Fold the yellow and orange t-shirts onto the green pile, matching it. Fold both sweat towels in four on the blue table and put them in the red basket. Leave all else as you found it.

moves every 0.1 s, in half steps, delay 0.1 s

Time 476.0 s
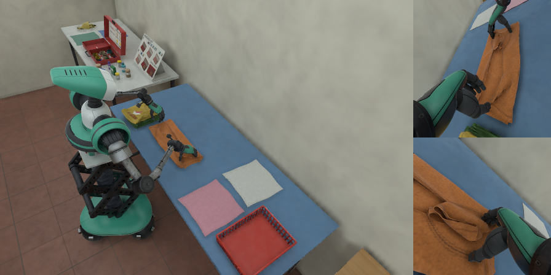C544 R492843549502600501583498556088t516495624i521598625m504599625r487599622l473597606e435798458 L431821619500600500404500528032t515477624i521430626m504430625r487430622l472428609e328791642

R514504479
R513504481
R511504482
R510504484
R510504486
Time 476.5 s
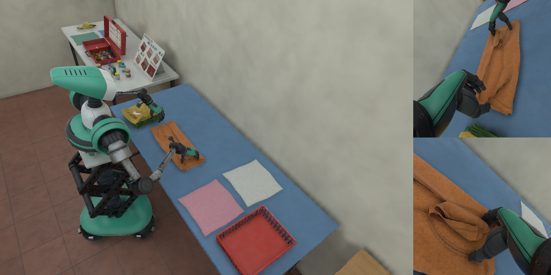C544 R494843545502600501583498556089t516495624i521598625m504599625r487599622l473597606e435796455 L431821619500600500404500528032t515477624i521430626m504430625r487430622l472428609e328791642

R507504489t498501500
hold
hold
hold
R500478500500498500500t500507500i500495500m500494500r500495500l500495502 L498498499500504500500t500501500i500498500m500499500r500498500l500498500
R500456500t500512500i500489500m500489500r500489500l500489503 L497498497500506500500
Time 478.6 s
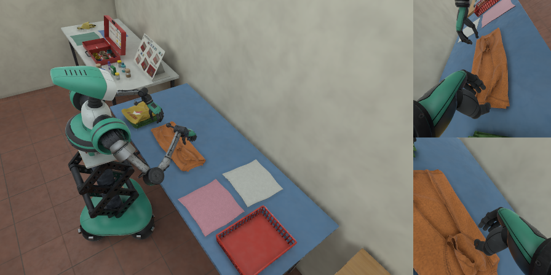C544 R488821570500600500547500588033t515523625i521571625m504571625r487572622l472575609e448794473 L429821617500600500414500552034t515477624i521428626m504429625r487428622l472426609e328789643

R483496557502470501500 L497498497500512500500
R483496557502470501500 L499500498498512499500
R482496559502470501500 L499500498498512499500
R482496559501470498500 L497500497500512500500
R482496559501470498500 L497500497500512500500
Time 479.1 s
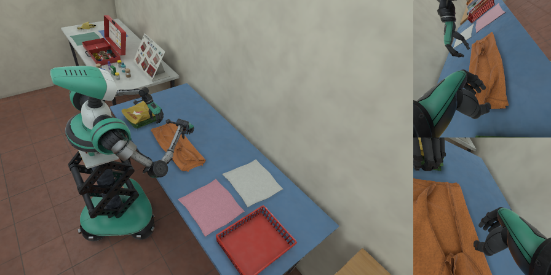C544 R484820585499600500521500598034t515522625i521571625m504571625r487572622l472575609e452793487 L428821616500600499420501560034t515477624i521428626m504429625r487428622l472426609e329789643

R482496559500470500500 L497502495499512498500
R480496559502470501500 L499504496499512498500
R476498558502470501500 L497504497498512499500
R475498555500470500500 L499504498498512499500
R473498555500472500500 L499504496498512499500
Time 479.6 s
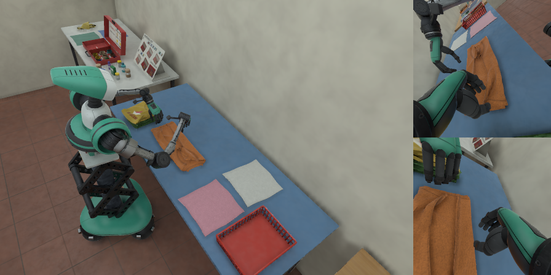C544 R478820601499600500491500600034t515522625i521571625m504571625r487572622l472575609e453791502 L428822615501600498428502569034t515477624i521428626m504429625r487428622l472426609e330789643

R471498554501472498500 L499506496500512500500
R469500554502474499500 L499506498500510500500
R467502553502476501500 L499506498499510498500
R465506553500478500500 L499506498499510498500
R463508552500478500500 L499508498498510499500
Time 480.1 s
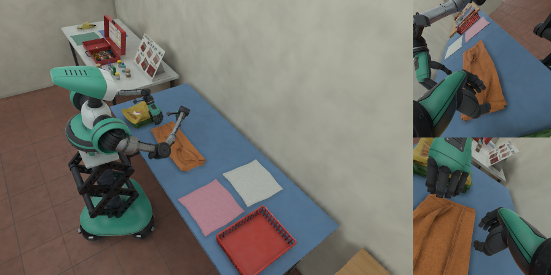C544 R471820614499600500471500596034t515522625i521571625m504571625r487572622l472575609e451787517 L427824615502600498434503575034t515477624i521428626m504429625r487428622l472426609e331790643

R464512550500480500500 L501508498500508500500
R464512549502480501500 L500508500500506500500
R467514545501480498500 L500512500500506500500
R469516539501482498500 L501516498
R472520534502486501500 L501520498500504500500
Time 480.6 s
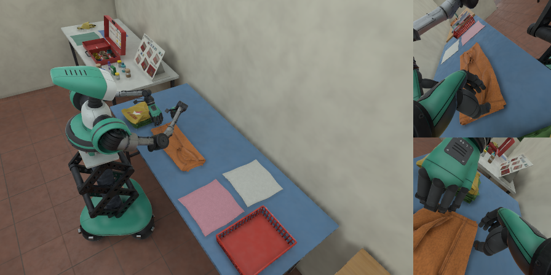C544 R462824626500600499454500589034t515522625i521571625m504571625r487572622l472575609e446783530 L427826614502600497439503579034t515477624i521428626m504429625r487428622l472426609e332791642

R475526531504490501500e486486529 L500522500
R476536527502494501500e489486524 L498524499500502500500
R480538522502496501500e491488520 L499524498500502500500
R486526513 L501516498
R497508505502498501500
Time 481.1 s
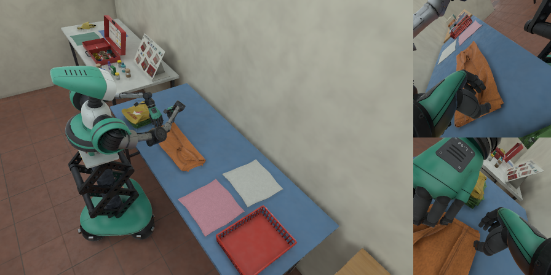C544 R456832633499600501448499585034t515522625i521571625m504571625r487572622l472575609e443780536 L427833614502600497441503581034t515477624i521428626m504429625r487428622l472426609e332792641

hold
hold
hold
hold
R500508500 L498506499
R500516500499500498500 L498514499499500498500
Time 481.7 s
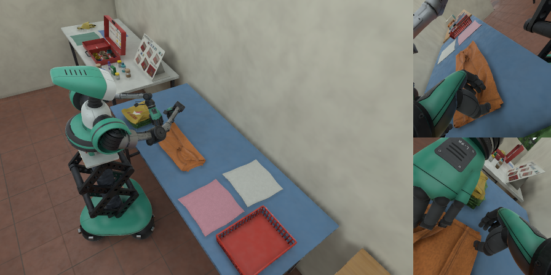C544 R456833634499600501447498585034t515522625i521571625m504571625r487572622l472575609e443780537 L427833614502600497441504581034t515477624i521428626m504429625r487428622l472426609e332793641

R500520500e501496502 L498520499
R500522500499500498500e503494503 L498522499499500498500
R501522498e501494504 L498522499498500499500
R498524499498500499500e496496507 L498522499496500499500
R500520500496500499500e494494509 L500520500
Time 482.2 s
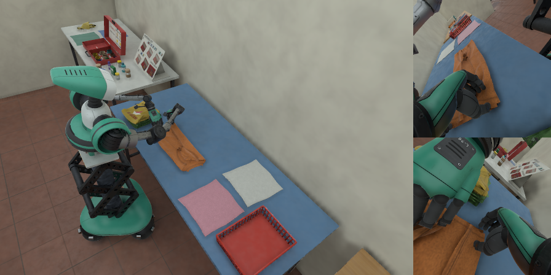C544 R456838634500600500447500585034t515522625i521571625m504571625r487572622l472575609e442779538 L427838614503600495441506581034t515477624i521428626m504429625r487428622l472426609e331794640

R500518500e496498509 L498518499499500498500
R499508502e497498503 L500510500
R500504500501500498500e500498500
hold
hold
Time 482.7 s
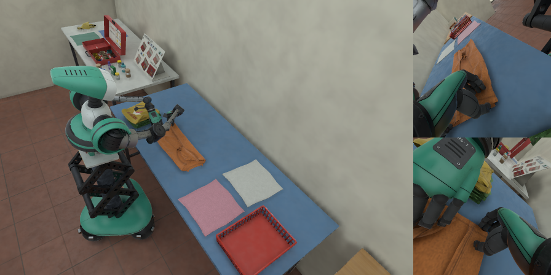C544 R456841634501600499447502585034t515522625i521571625m504571625r487572622l472575609e442778539 L427841614504600494441507581034t515477624i521428626m504429625r487428622l472426609e330795639

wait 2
R500502500 L500502500
R500504500 L500506500
R498506499 L501508498
R500506500 L501506498
R500508500 L500506500
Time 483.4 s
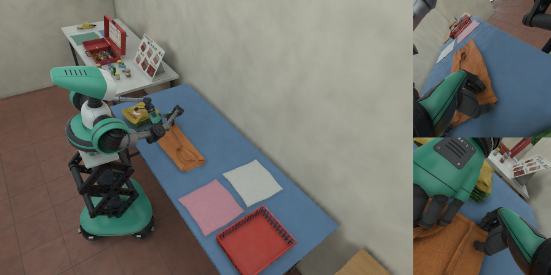C544 R456842634501600499447502585034t515522625i521571625m504571625r487572622l472575609e441778539 L427842614504600494441507581034t515478624i521429626m504429625r487428622l472426609e330795639

R500506500 L498508499
R500506500
R500508500
L500506500
Rt501501499 Lt500501501m500499500
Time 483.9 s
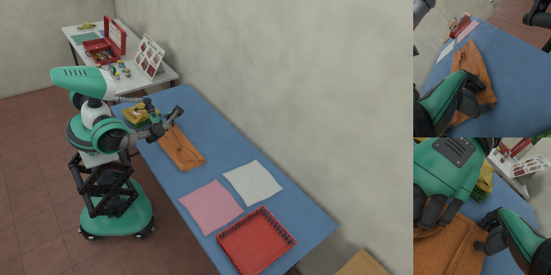C544 R456843634502600499447502585035t514521625i521571625m504571625r487572622l472575609e440778540 L427842614505600495441507581034t515477624i521429626m504429625r487428622l472426609e330795639

R502506499m500501501
hold
Rt501502500 Li499500499
Rt501502500
Rt501503500i500496500m500496500r500495500l500495500 L500506500t500495500i500505500m500504500r500505500l500504500
R503506497t500504500m500495500 L502506499i500503501m500505500l500505500
R504508493i500495500m500495500r500494500l500495500 L503506497t500494500i500504500m500505500r500506500l500505500
R504506493i500495500m500496500r500494500l501495500 L503506495t500495500i500506500m500505500r500506500l500505500
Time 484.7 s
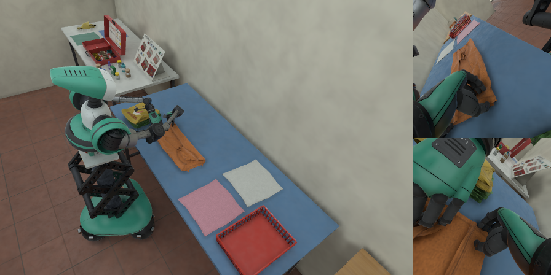C544 R456843633502600499447502585027t515524624i521567625m504566625r487567622l472570609e441779539 L428842614505600495441507581026t514473625i521432626m504433625r487433622l472431609e331795638

R504506493t500503500i500495500m500496500r500494500l501495500 L504506493t501495500m500505500r500506500l500506500
R504508493t500503500i500495500m500496500r500494500l500495500 L504506493t501495500i500505500m500505500r500506500l500506500
R506508493i500495500m500496501r500494500l500495500 L503504495t501495500i500506500m500505500r500506500l500506500
R506508491t500503501i500495500m500496501r500494500l500495500 L503506495t500495500i500506500m500505500r500506500l500506500
R506508491i500495500m500496500r500494500l500495500 L503506495t500494500i500506500m500506500r500506500l500506500
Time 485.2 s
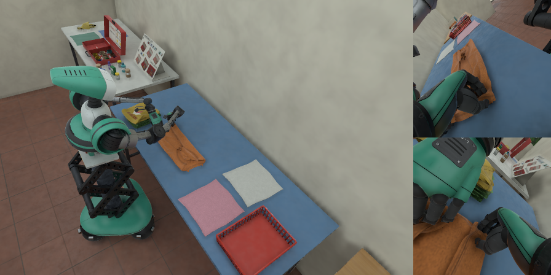C544 R457843632502600499447502585015t515530624i521560626m504559625r487557622l472561609e442779538 L428842612505600495441507581012t515467625i521440626m504440626r487443622l472440609e331796638

R504508491t500503501i500495500m500495500r500494500l500495500 L503506495t500494500i500507500m500506500r500506500l500506500
R504508493t500504500i500494500m500495500r500494499l500495500 L503506495t501493499i500507499m500506499r500506499l500506500
Rt500505500i500493499m500495500r500494499l500495500 Li500508498m500506499r500506499l500506500
Rt500505500i500492499m500495500r500495500l500495500 Lt501497499i500508498m500506499r500505500l501505500
Rt500504500i500494499m500494500l500494500 Li500503499m500506499
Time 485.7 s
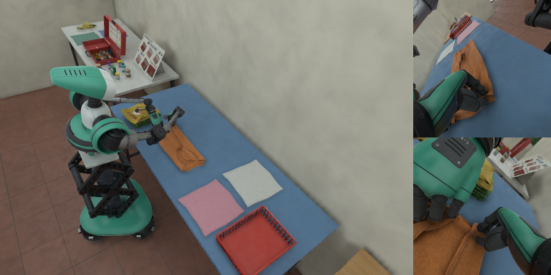C544 R457843631502600499447502585006t515533625i521555627m504554626r487548622l472553609e443780537 L429842611505600495441507581005t515465626i521446626m504446626r487451622l472449610e332796638

Rt500501499i500497498m500494499 L499508502t501492498i500504499m500502499
Rt501509498i499492498m500497499 Lt502475491i499512495m501505497
R503510497t502526491i498485494m501494496 Lt505462483i498520491m501509495
Rt505539482i497479490m501490494 Lt506457477i497524488m501512494
Rt506544477i497476488m501488493
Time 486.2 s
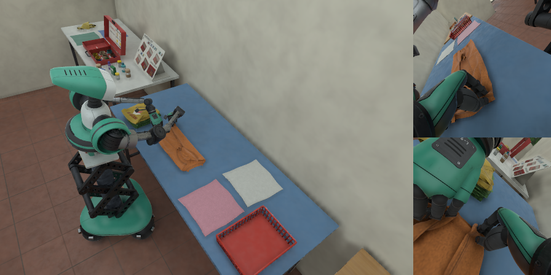C544 R458842631502600499447502585002t515534625i521551626m505551626r487547622l472549609e443780537 L429842611505600494441507581002t515463625i521446626m505446626r487452622l473451610e332796638

R501508498
hold
hold
L498506501
R501498498 L499498502
R501488496 L500488500
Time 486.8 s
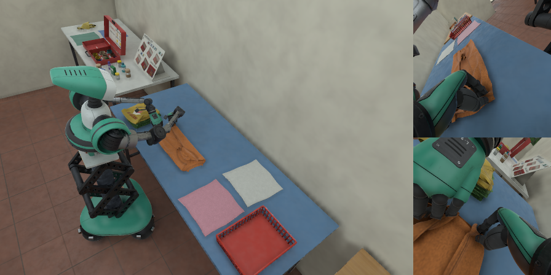C544 R458842631502600499447502585001t516535625i522551626m509552626r487547622l472549609e443780536 L429842611505600494441507581001t515463625i522446626m505446626r487452622l473451610e332796638

R502476494499500502500e518488488 L501476498499500502500
R502468492e522484487 L501468496
R502464492 L502464494
R503464490498500501500 L504464493501500502500
R505464489 L506464491
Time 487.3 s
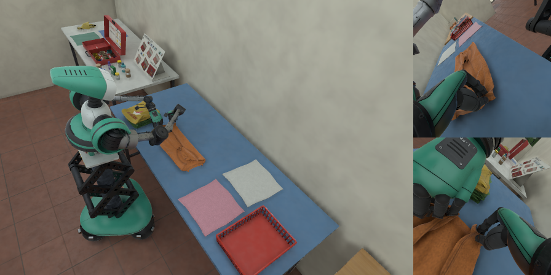C544 R458835629501600498447502585001t516535625i522551626m509552626r487547622l472549609e447777533 L430834610504600495441506581001t515463625i522446626m505446626r487452622l473451610e333794639

R507466489 L509466490
R507472489 L509470490502500501500
R507474489 L507474489
R504484493 L504486493
hold
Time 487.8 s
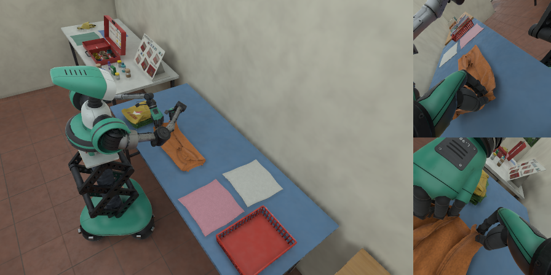C544 R460828627500600498447502585001t516535625i522551626m509552626r487547622l472549609e451776530 L432827608503600496441505581001t515463625i522446626m505446626r487452622l473451610e337793640

hold
hold
hold
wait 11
R506486491 L506484491
R513472483 L511470480
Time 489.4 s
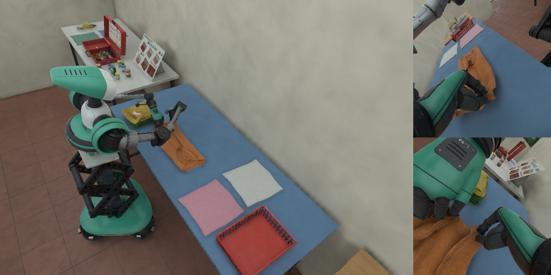C544 R460828627500600498447502585001t516535625i522551626m509552626r487547622l472549609e451775529 L432828608503600496441505581001t515463625i522446626m505446626r487452622l473451610e337793640

R517464475 L517462474
R515464473 L517464474
R518464472 L517466474
R520464472501500498500 L518466472
R520466470 L520466470
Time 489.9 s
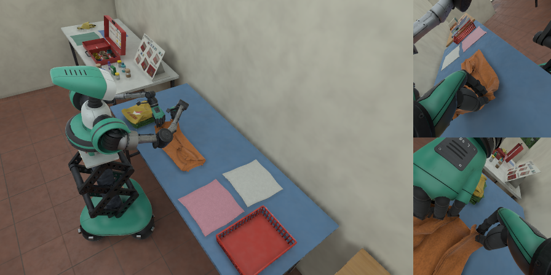C544 R465818620501600498447502585001t516535625i522551626m509552626r487547622l472549609e456774522 L436818601503600496441505581001t515463625i522446626m505446626r487452622l473451610e344793640

R521468468 L521466466
R524468463e521486468 L524468463
R527466462 L527466462
R528466458 L528466458
R528468456 L528466456
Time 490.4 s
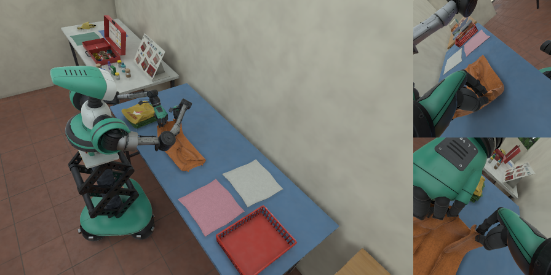C544 R470810612502600499447502585001t516535625i522551626m509552626r487547622l472549609e461771514 L442810593503600496441505581001t515463625i522446626m505446626r487452622l473451610e355792637

R532472450 L531472452
R534478449 L534476449
R537484446 L535484445
R538488444 L538490444
R538494442 L538494442
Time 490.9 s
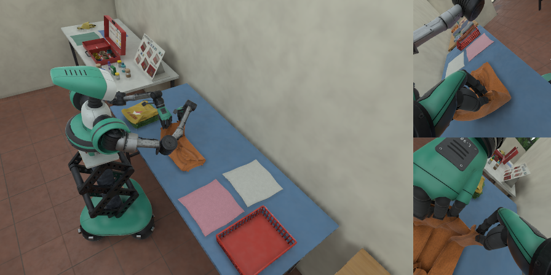C544 R479804599501600499447502585001t516535625i522551626m509552626r487547622l472549609e464770504 L450804580502600496442505581001t515463625i522446626m505446626r487452622l473451610e368791631

R538494442 L539494440
R539498440 L539496440
R541502440e504492460 L538502442
R538512442 L538512442
R537520446 L538520444
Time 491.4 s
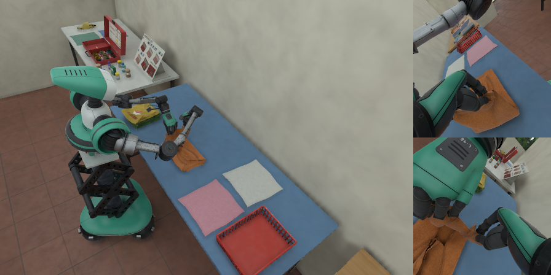C544 R490804582502600499447502585001t516535625i522551626m509552626r487547622l472549609e465769493 L462805563502600496442505581001t515463625i522446626m505446626r487452622l473451610e380789622

R535528447 L535526447
R534530451 L532530450
R531534454 L529534454
R528534458 L526534457
R525538461 L525536461
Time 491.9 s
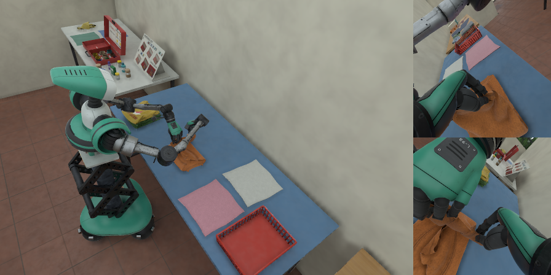C544 R498812571501600499447502585001t516535625i522551626m509552626r487547622l472549609e464772486 L469812552502600496442505581001t515463625i522446626m505446626r487452622l473451610e386789612

R524538465 L522540464e516496479
R521542468 L521542468e515488490
R518540472 L520540472e516484494
R517540475 L517538475e515484491
R514538477 L514538477e513486491
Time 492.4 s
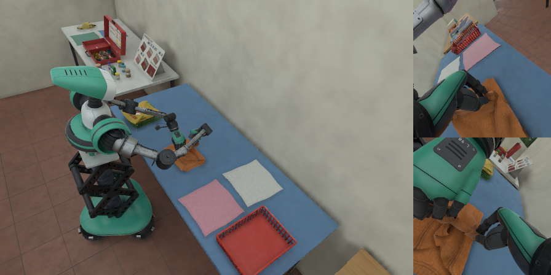C544 R504823562501600499447502585001t516535625i522551626m509552626r487547622l472549609e463774483 L475823543502600496442505581001t515463625i522446626m505446626r487452622l473451610e391786608

R514538479 L512536478e513484491
R511538480 L511538480e513486491
R511538482 L510538484e513486489
R510536486 L510536486e511490489
R506522491500500500500 L506522491e506492491
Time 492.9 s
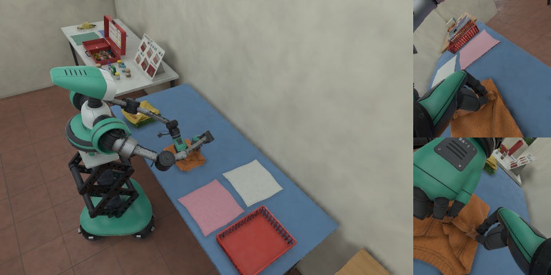C544 R507832557501600499447502585001t516535625i522551626m509552626r487547622l472549609e462777484 L478832538502600496442505581001t515463625i522446626m505446626r487452622l473451610e394782605

R501510496
hold
hold
hold
R503500497 L503500497
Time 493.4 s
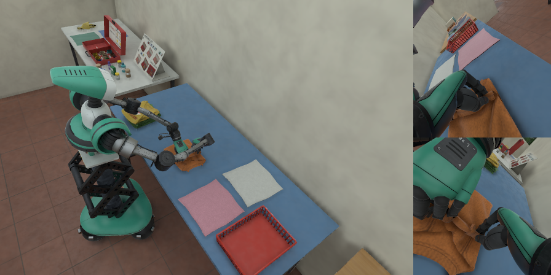C544 R507834557501600499447502585001t516535625i522551626m509552626r487547622l472549609e461777484 L479834537503600496442505581001t515463625i522446626m505446626r487452622l473451610e394782605

R506502493 L506502491e507492496
R507502489 L507504487e510486492
R507502487 L507504487e510486492
R509502488 L509502490e509488490
R507504487 L507504489501500498500e509490490
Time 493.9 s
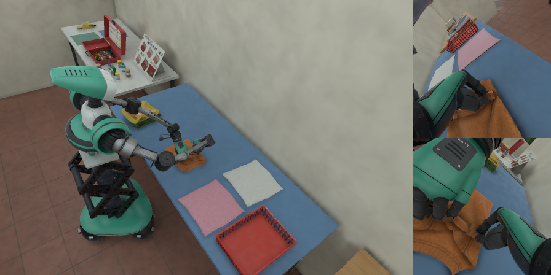C544 R509835555501600499447502585001t516535625i522551626m509552626r487547622l472549609e461777483 L480835535502600496441505581001t515463625i522446626m505446626r487452622l473451610e397780603

R507502489 L507502489e509488490
R507502489 L506502491e506488491
R503502495
hold
L500500500
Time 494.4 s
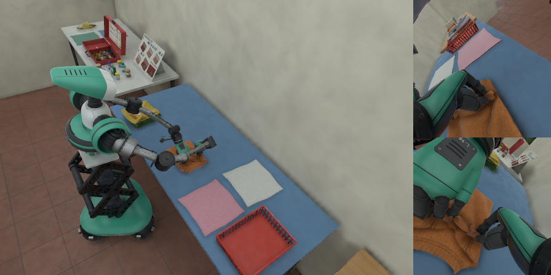C544 R510836552501600499447502585001t516535625i522551626m509552626r487547622l472549609e461777483 L482836533503600496442505581001t515463625i522446626m505446626r487452622l473451610e398778601

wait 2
R501500498 L501500498
R501500496498500499500t504535482i497482491m496490494r500504500l500503500 L501500496498500499500t504466482i498519491m499508495r500498500l499497500
R504502493t501515494i499501499m496502498r500511500l498512501 L503500495t502487494i499501498m499497498r500489501l498491501
R504500493496498499500t500494499i499514500m498515500r499519500l499519501 L504502493498500499500t500509499i500488499m499488499r500478501l499480500
R504500493t500487500i499517500m500512499r500519500l501519500 L504502493499500498500t501516500i501483500m500486500r500485499l500484500
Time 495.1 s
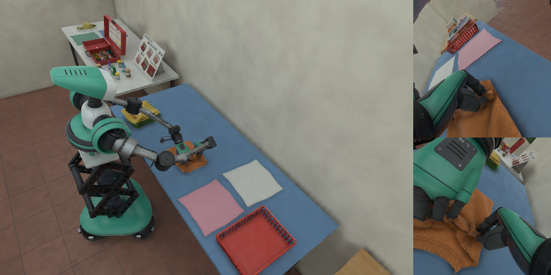C544 R511836551501600497447503585005t515537623i521557626m504558625r487558622l471561610e462777484 L482836532504600495442506581005t515461623i521441626m504440625r487441623l471441610e398778600

R503500495t500483501i499516499m500515500l502511499 L504502493497500497500t500518501i501486499m500487500r501492499l501491499
R503502495498500499500t500491501i500508499m499507500l501505499 L504500493t500509501i500494500m500494501r501495499l501494499
R503500495t500498500i500501499 L503500495t500502500i500500499m500499500
R501500496499500498500 Lt500499500i500502500
Ri500499500
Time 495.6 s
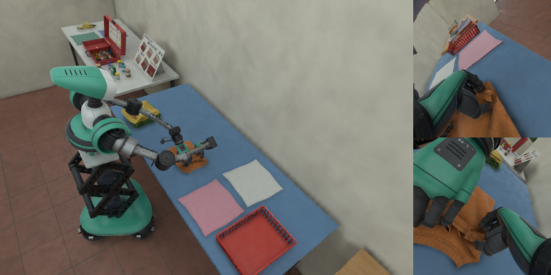C544 R512836550503600496447505584032t515523624i521570625m504571625r487570622l472572609e462776484 L484836531505600493442508581032t515477624i521430625m504430625r488429622l473428609e398778598

hold
Rm500499500
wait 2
B500496500
B500486500
B500474500
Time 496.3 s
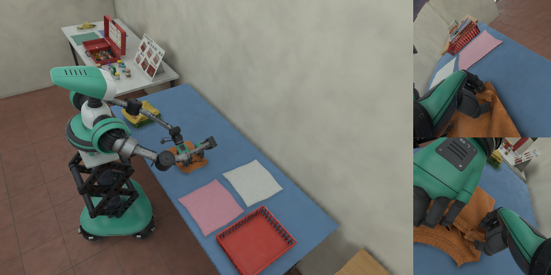C544 R512836549503600495447506584031t515524624i521570625m504570625r487570622l472572609e463776482 L484836530505600493442509581031t515476624i521430625m504430625r488429622l473428609e399778597

L504502493 B501465500
R506502493 B501465500
B500474500
hold
R491494510498500499500
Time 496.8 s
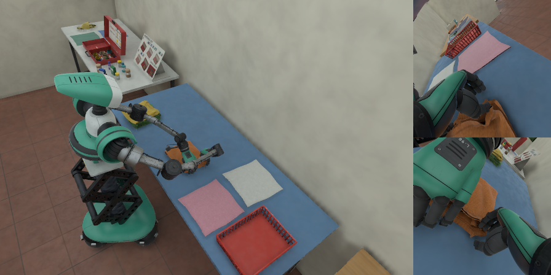C544 R522837536502600496447504584031t515524624i521570625m504570625r487570622l472572609e471776471 L493837516504600494442507581031t515476624i521430625m504430625r488429622l473428609e407778585

hold
hold
hold
hold
hold
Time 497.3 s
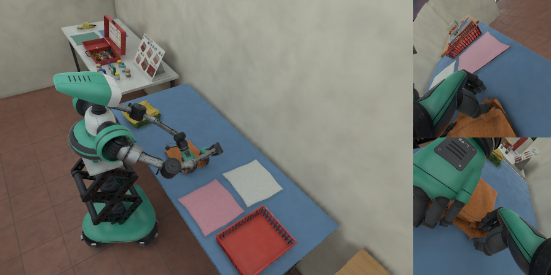C544 R521837537502600495447505584031t515524624i521570625m504570625r487570622l472572609e470776471 L493836517505600493442508581031t515476624i521430625m504430625r488429622l473428609e407778585

hold
hold
hold
R501498498 L501498498
R502486494 L503486497e505486503
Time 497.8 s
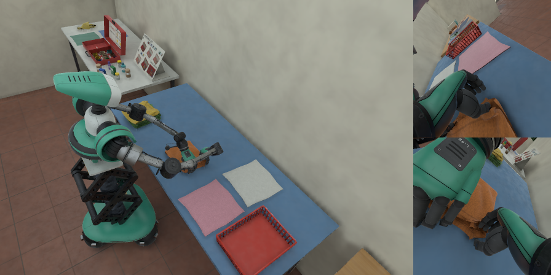C544 R520836537502600495447505584031t515524624i521570625m504570625r487570622l472572609e470776471 L492836518505600493442508581031t515476624i521430625m504430625r488429622l473428609e407778585

R504474493 L503474495e511474507
R503466495 L503468495500498500500e508472508
R501468496 L501468496500496500500
R498468499502502501500 L498466501500490500500
R494470507 L495468505500484500500
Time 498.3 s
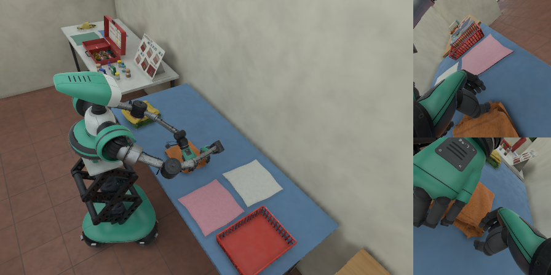C544 R521828536502600496447504585031t515524624i521570625m504570625r487570622l472572609e471774469 L493828517505600494438508578031t515476624i521430625m504430625r488429622l473428609e409773588

R492468516504500501500 L491468512502482501500
R488468524 L487470519501480502500
R484472531503500503500 L483472526501480502500
R480476536 L478476529501482502500
R477480539 L477480531501484502500
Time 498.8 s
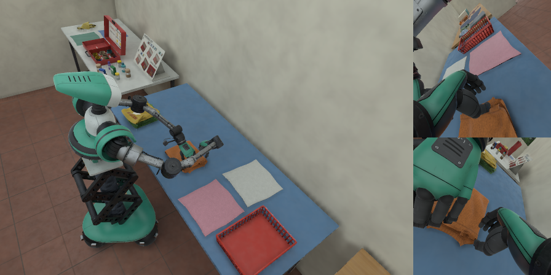C544 R517821543501600498447502585031t515524624i521570625m504570625r487570622l472572609e472773470 L488821523505600496426506567031t515476624i521430625m504430625r488429622l473428609e407769598

R477484541502500501500 L475484533501484502500
R476488543504500501500 L474488535502486501500
R477490539 L477490533502488501500
R485494527 L486494521
L494498507
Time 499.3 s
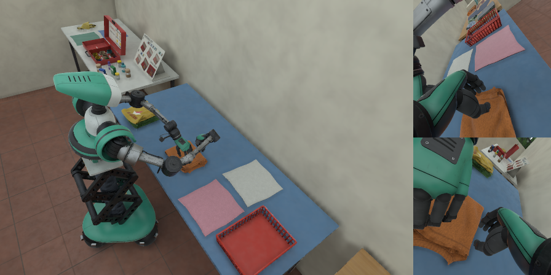C544 R512819552500600500447500585031t515524624i521570625m504570625r487570622l472572609e472774473 L484819530505600497419506559031t515476624i521430625m504430625r488429622l473428609e403768607

hold
hold
hold
R498500508t500497500i500503500m500504500r500504500l500504500 L493496513500490500500t500503500i500497500m500497500r500497500l500497500
R500500515t500494500i500506500m500507500r500507500l500507500 L487494527499482502500t500506500i500494500m500494500r500494500l500494500
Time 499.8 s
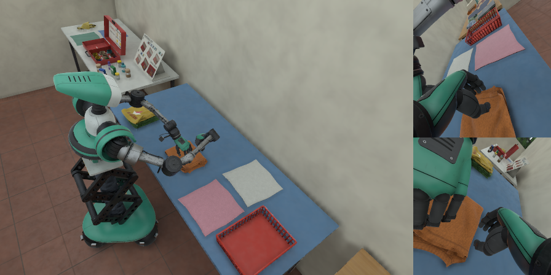C544 R512819553500600500447500585033t515523624i521571625m504571625r487571622l472573609e472774473 L483819531504600497418505557033t515477624i521430625m504429625r488428622l473427609e402768608

R501498521500502500500 L483494535501478502500
R501498521 L483494535501476502500
R501498519500502500500 L483494533502476501500l500499500
R499500518 L483494535499476502500
R499500520500502500500 L482496537501476502500
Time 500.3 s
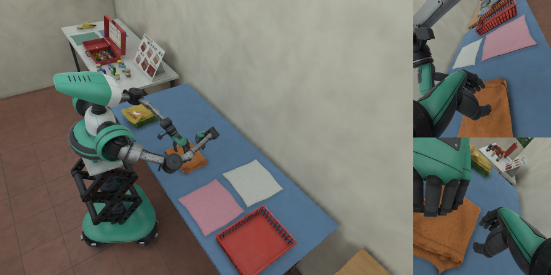C544 R512819558500600500448500586044t515518624i521576625m504577625r487577622l472579609e472774478 L478817540503600498407504537043t515482624i521424625m504424625r488423622l473422609e398768614

R498500522 L484496537501476502500
R500498523500502500500 L484496535501474502500
R500498523 L484496537501474502500
R500498523500502500500 L484496537501472502500
R498498524 L485496540501472502500
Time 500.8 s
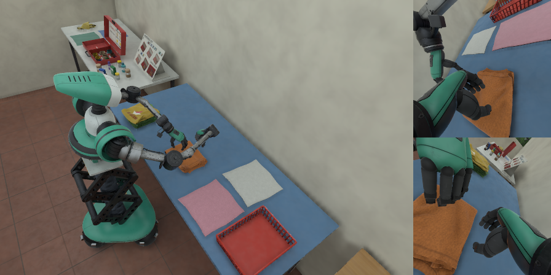C544 R512819563500600500450500586044t515518624i521576625m504577625r487577622l472579609e472773483 L474817549502600499401502517043t515482624i521424625m504424625r488423622l473422609e393768619

R498500524500502500500 L487498540501470502500
R497500526500502500500 L489498541501470502500
R497498526500504500500 L489500541501468502500
R497498526 L490500539501468502500
R497498526 L490500539499468502500
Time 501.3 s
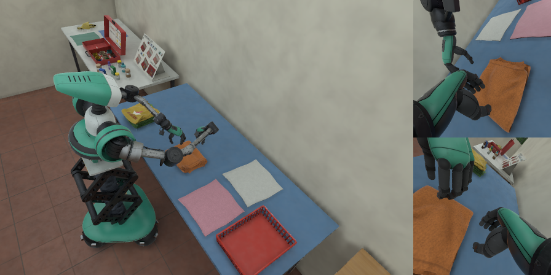C544 R512819570499600500452500587044t515518624i521576625m504577625r487577622l472579609e472772489 L471816559500600500401500490043t515482624i521424625m504424625r488423622l473422609e390769622

R497500526501502498500e499492518 L492500539500468500500
R495500526e500492516 L494502540502468501500
R495500526500504500500 L494502538502468501500
R495498526 L496504538500468500500
R496500524 L496504538500468500500
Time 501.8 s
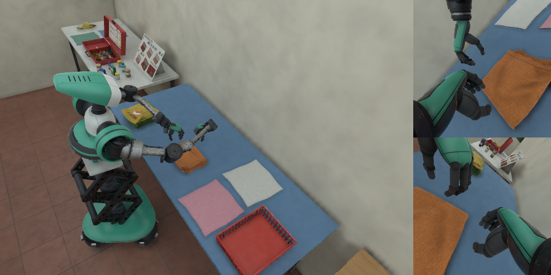C544 R511819577499600500454500589044t515518624i521576625m504577625r487577622l472579609e471771495 L470817569500600500408500462043t515482624i521424625m504424625r488423622l473422609e388770623

R494502523500502500500 L496506538502468501500e499498502
R493504525500504500500 L497506536502470501500
R494504523 L499506535502470501500
R494504523502504499500 L501506535500470500500
R494504521 L501508533500472500500
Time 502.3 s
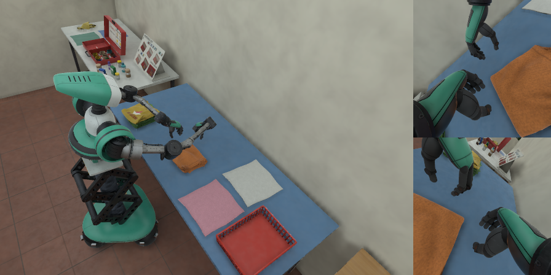C544 R509820583499600500456500590044t515518624i521576625m504577625r487577622l472579609e470771500 L469819579500600500421500438043t515482624i521424625m504424625r488423622l473422609e387771623

R494506521500502500500 L502508532500474500500
R494506521500502500500 L503508530502474501500
R492506521 L503508528502474501500
R493506519500502500500 L504508526500474500500
R493506517500502500500 L504508526500476500500
